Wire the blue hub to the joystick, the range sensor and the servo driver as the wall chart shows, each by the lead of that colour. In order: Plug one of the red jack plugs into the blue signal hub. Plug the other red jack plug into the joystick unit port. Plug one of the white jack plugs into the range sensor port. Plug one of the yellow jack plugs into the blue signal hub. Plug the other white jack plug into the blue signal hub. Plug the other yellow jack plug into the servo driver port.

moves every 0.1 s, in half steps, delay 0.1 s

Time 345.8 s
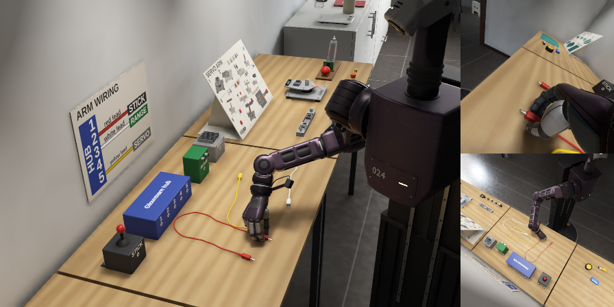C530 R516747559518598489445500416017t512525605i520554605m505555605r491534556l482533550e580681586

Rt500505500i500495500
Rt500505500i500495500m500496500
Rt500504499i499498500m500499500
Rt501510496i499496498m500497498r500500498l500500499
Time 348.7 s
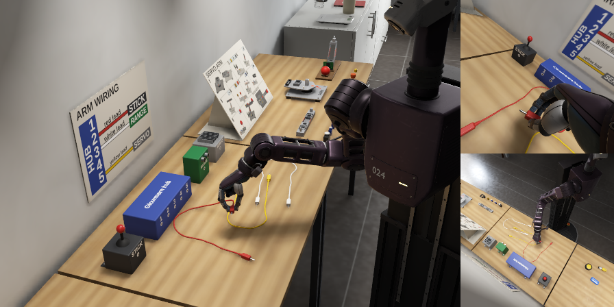C530 R493725565503597477404509525008t512530604i520550605m506551605r492536547l482535543e582690576

R459506509492580483500e430494522
R462508509490580484500e424460556
R464510509489580486500e410420586
R466514510485578487500e402398588
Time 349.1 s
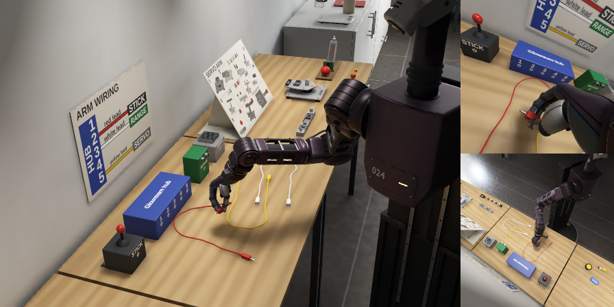C530 R485727566500596470431522569008t512530604i520550605m506551605r492536547l482535543e569688581

R466516510482580490500e404410561
R466518510480580491500e414438529
R467518509480580494500t503514495m499493497e432466507
R467520509479580495500e442480497
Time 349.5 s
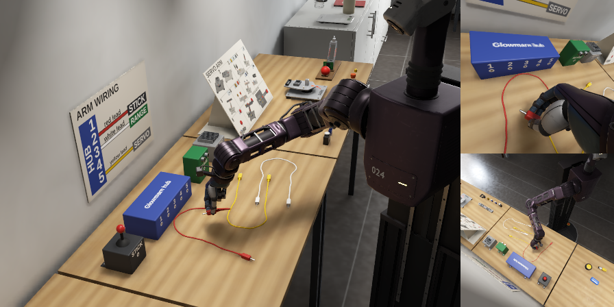C530 R478730569489592462477535591008t512530604i520550605m506551605r492536547l482535543e551672593

R467524509477580499500e449486493
R464526509479576501500e451484492
R462526512484558504500e452484490
R459524515491536503500e454486489
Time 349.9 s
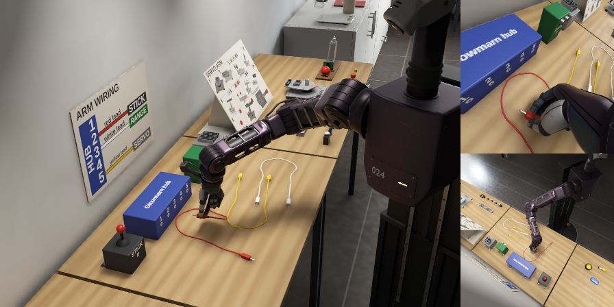C530 R470735571469586460524548584008t512529604i520550605m506551605r492536547l482535543e541668592

R464518512496516501500e462488489
R473510509e469490491
R483504505e480494494
R491502503t502510497i499495499m499495498
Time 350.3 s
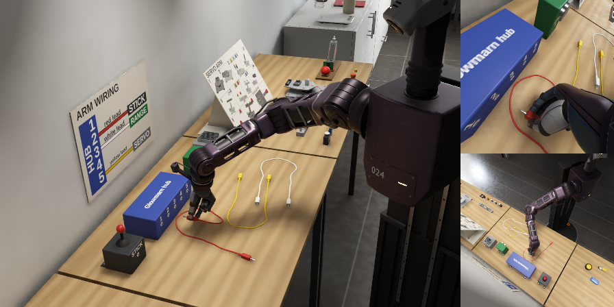C530 R464739573464585461533551579008t512529604i520550605m506551605r492536547l482535543e533666590

R497498500501500501500
hold
Rt502510497i499494498
hold
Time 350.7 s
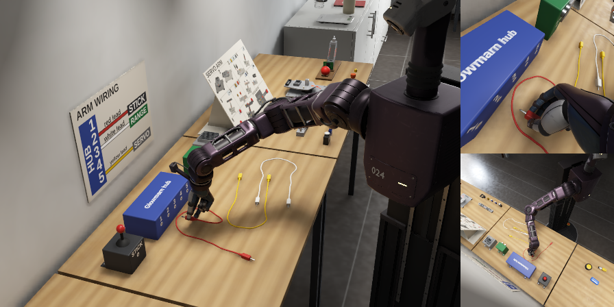C530 R463739574463584461533551580009t512529604i520550606m505551605r492536547l482535543e532666590

hold
hold
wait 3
R477502505
R456504509500500497500
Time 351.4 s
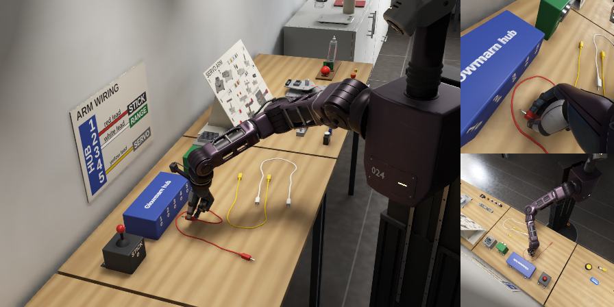C530 R463739574463584461533551580009t513529605i520550606m505551605r492536547l482535543e532666590

R449502510
R462500509t502512496
R477498508t502513495i498493497m500494497
R487496504t501510497i499494498m500495498
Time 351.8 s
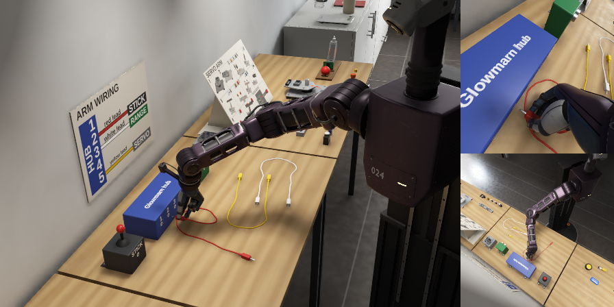C530 R455739575465585461533550580009t513529605i520550606m505551605r492536547l482535543e525667585

R491498503
R491500503
Ri499495498
hold
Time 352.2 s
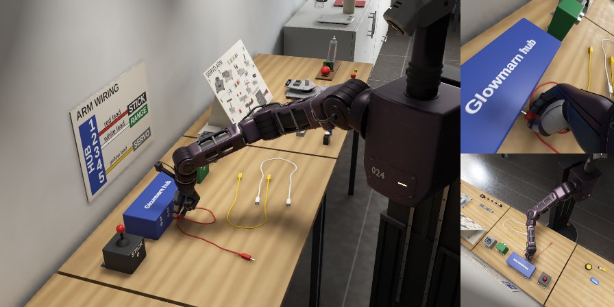C530 R452739577464585461533550580009t512529605i520550605m505551605r492536547l482535543e523667583

Rt503512496i499495498
Rt503514495i499494498m500494497
Rt504515495m500493497
R500496497t505525489i498488495m500488494r500500501
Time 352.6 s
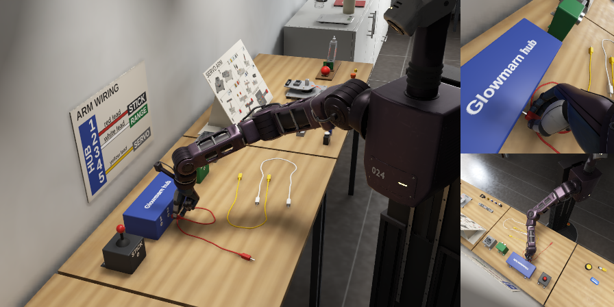C530 R452739577464585461533550580008t511529604i520549605m505551605r492536547l482535543e523668583

Rt507536479i496482492m499482490l500500501
R497494497t507538477i496481491m498481489
R492494497i494481491
R487494498r499500499l500500499
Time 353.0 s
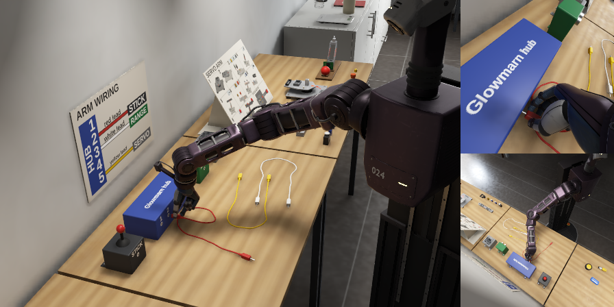C530 R452739577464585461533550580007t512530604i524548605m505551604r492536547l482535543e523667583

R484496498t508537477i494480490
R484496498
R483496500
R480494500
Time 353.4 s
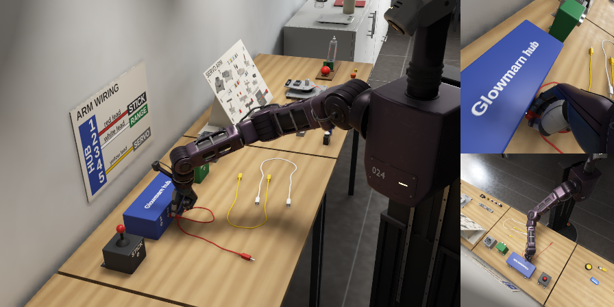C530 R450739577465585461534550580006t512531604i522549605m506551604r491536547l481535543e522668581

R476494498500500503500
R475494499
R475496499t507537476m498482490
R477494499i495481491
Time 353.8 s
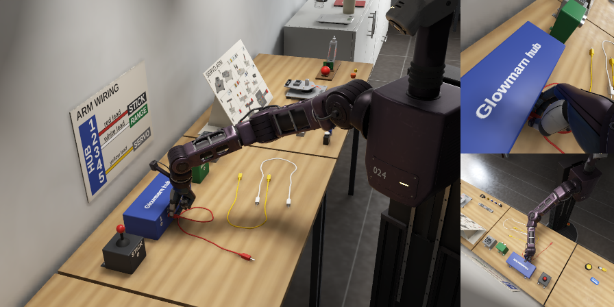C530 R449739578465585461535550579006t511531604i522549605m506550604r491536547l481535543e520668579

R477494499
R484496498
R499498496
R507498496
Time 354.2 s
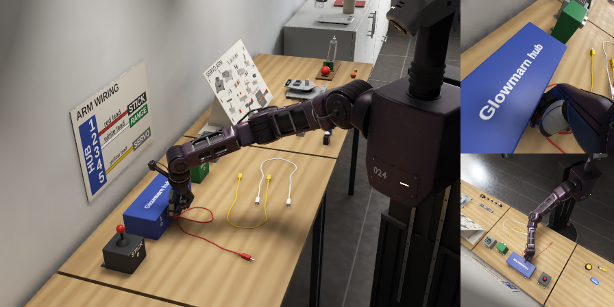C530 R448739578465585461534550579006t508532603i517550605m503551605r491536547l481535543e519668579

R513500496
R513500496
Rt506531483i499483493m501485493r500501500
hold
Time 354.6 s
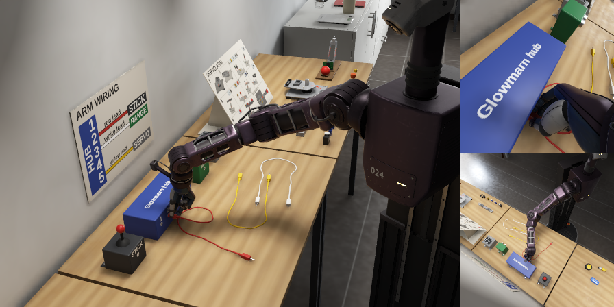C530 R449739578464585461533551580007t510531604i518550605m504551604r491536547l481535543e522668581

Rt506534480i499481491m499483491
Rt506537477i499479490m497481490
Rt504529484i499483493m496485492
R503498500t501511496i500495498m498495498
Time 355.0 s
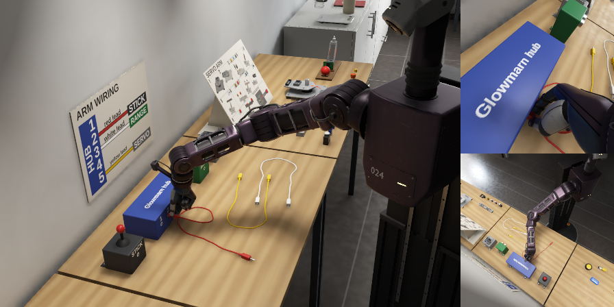C530 R449739577464585461533551580007t511531604i517550605m508551605r491537547l481535542e522668582

R501500501t500499500i500501500m502501500
Rt500497500i500503500m504503500
Rt501496500i500505500m502505500
Rt501491500i501508500m500507500r500498502l500499503
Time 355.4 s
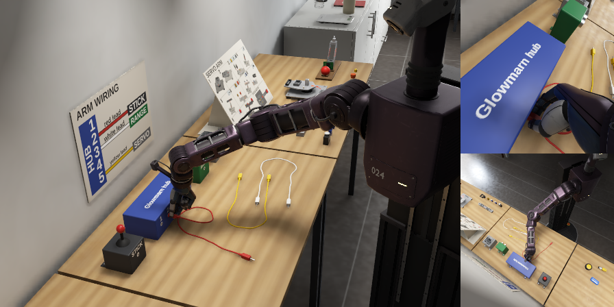C530 R449739578464585461533551580011t511528604i517552605m507552605r491537547l481535542e522668581

R501496499t502491500i501505500m499504500r501497504
R510486502t501495500i501503500r500499504l501499505
R524474505i501500500m499500500r500499503l501500502e512464533
R545462507i501500500m499500500e524440552
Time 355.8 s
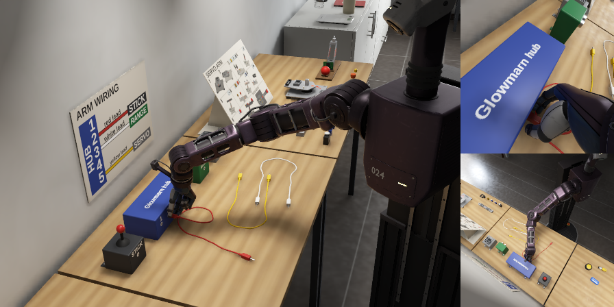C530 R449738578464585461533551580026t512520604i518558605m507558605r492534550l481534546e522667582

R559456501500496500500i501500500r500500502l500500501e535434557
R561456489504476499500r500500502
R552460476510452496500
R540468470516434496500r500500502l500500501
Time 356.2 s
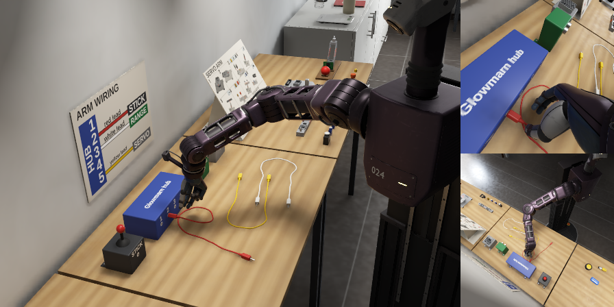C530 R459731578466585460529550582025t512520604i520558605m506558605r492534553l482534548e528656592

R535476467517428498500l500500501
R533484468517426500500r500500502
R532488467517424503500l501500501e529500513
R532492467517424506500e539514512
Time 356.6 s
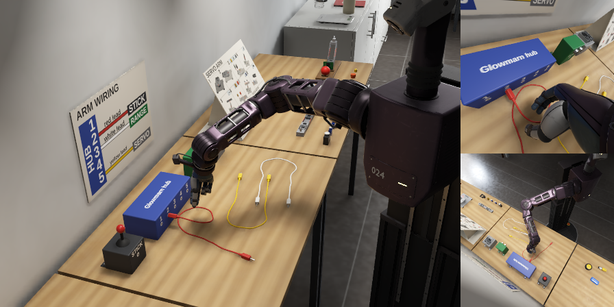C530 R467726573486590459489540591025t512520604i520558605m506558605r492534555l481533549e533652596

R531492465515424507500e548532507
R531496465514424509500l500499501e556542504
R531496463512424510500e561548500
R531498463510424513500e564548497
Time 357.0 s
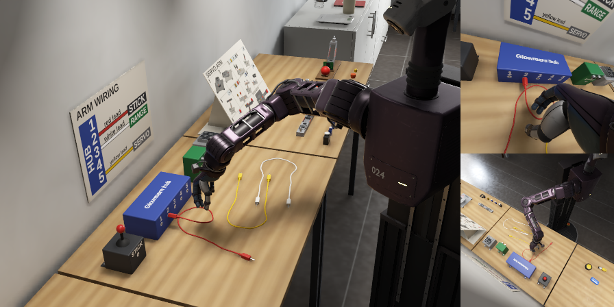C530 R474725567501594466443529577025t512520604i520558605m506558605r492534556l482533549e542657598

R531498463508424514500e565544493
R532502464508424514500e564540492
R531502463505424514500e557534490
R531504463502424514500e553528491
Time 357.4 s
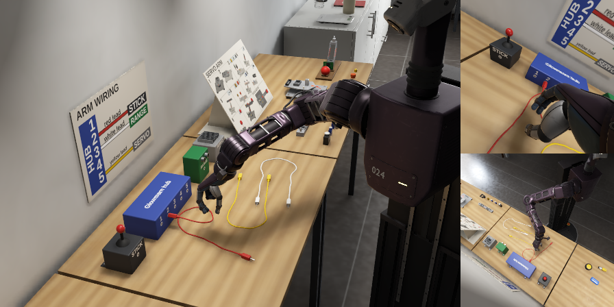C530 R480724560508596475410518539025t512520604i520558605m506558605r492534556l482532550e555665597

R531504463501422516500e545518493
R532506464498424516500e534510495
R532508464497424514500e523506498
R532510464497424511500e510508496
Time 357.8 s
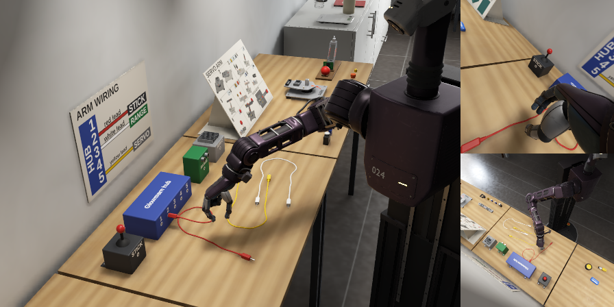C530 R486725553509598481401508489025t512520604i520558605m506558605r492534556l482532550e564670596

R531512463496422510500e494500500
R531514463496420507500e470486506
R529514464497424503500e454478510
R525514468500436500500
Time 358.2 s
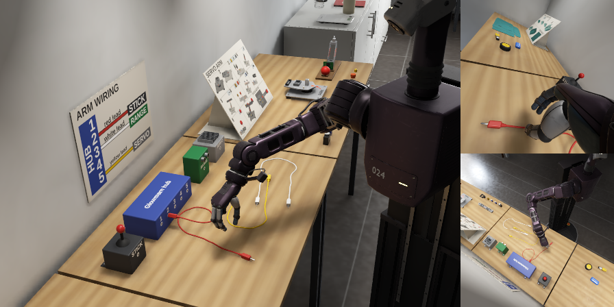C530 R492728547512598484419500441025t512520604i520558605m506558605r492534556l482532550e563669596

R519512474500452500500
R516510479500470500500
R513508485501486499500
R509506492
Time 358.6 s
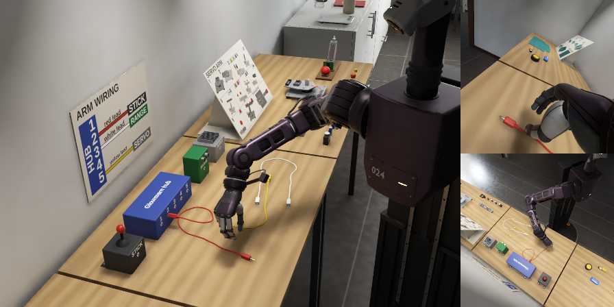C530 R496730542516598488443499418025t512520604i520558605m506558605r492534556l482532550e557668597

hold
hold
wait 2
R514522489499498499500
R526546481
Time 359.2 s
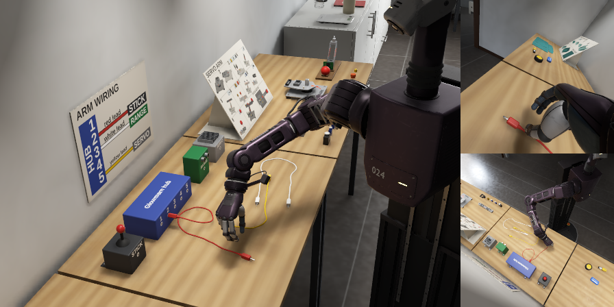C530 R498731541517598489445500416025t512520604i520558605m506558605r492534556l482532550e556668596

R527566479
R517566486
R509554492
R504534496
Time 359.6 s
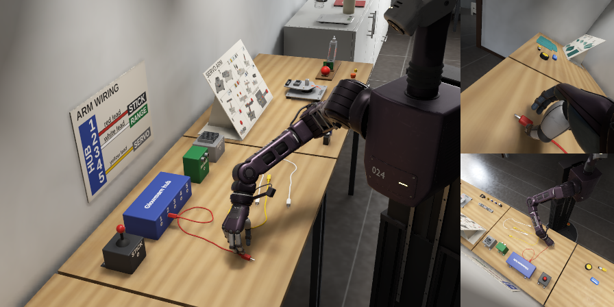C530 R502740539518598489446500416025t512520604i520558605m506558605r492534556l482532550e558673593

R501518499
R501510499
hold
R500502497
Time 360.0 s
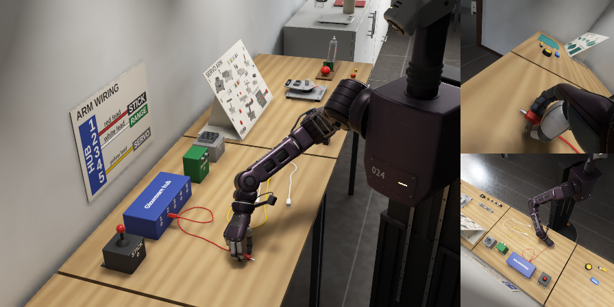C530 R503747538518598489446500416025t512520604i520558605m506558605r492534556l482532550e558676591

Rt500504500i500496500m500496500
hold
Ri500495500
Rt500503500i500495500m500496500
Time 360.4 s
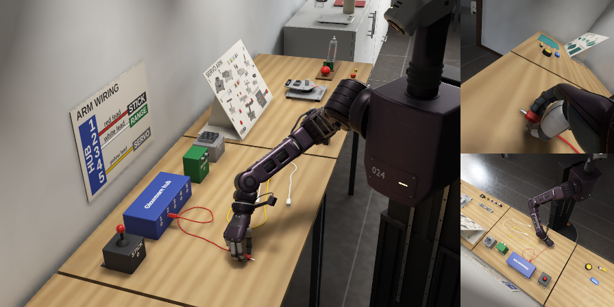C530 R502747538518598488446500416019t513523604i520555605m506555605r492534556l482532550e558676591

Rt500503500i500495500m500496500
Rt500503500i500495500
Rt500503500i500495500m500496500
Rt500501501i500498500m500496501
